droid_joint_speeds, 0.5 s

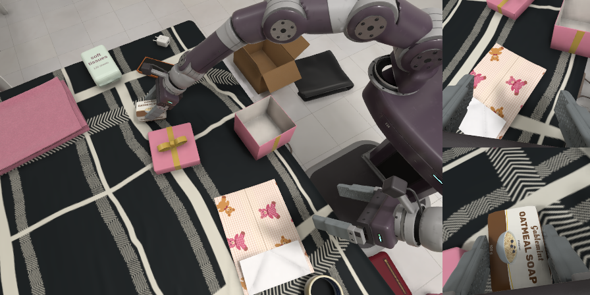R joints 35 66 20 50 83 10 87, 628 -545 604, 64 -25 -72, -36 -93 1, 61. L joints -11 1 36 120 107 36 11, 403 -4 773, 36 -64 -68, -93 -27 -24, 94. Torso joints 473. Camera 664 13 1330, -20 -40 -90, -88 48 -1

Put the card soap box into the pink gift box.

[0.00, -0.75, 0.01, 0.90, -0.29, 0.08, 0.09, 0.38, 0.00, 0.00, 0.00, 0.00, 0.00, 0.00, 0.00, 0.00, 0.000]
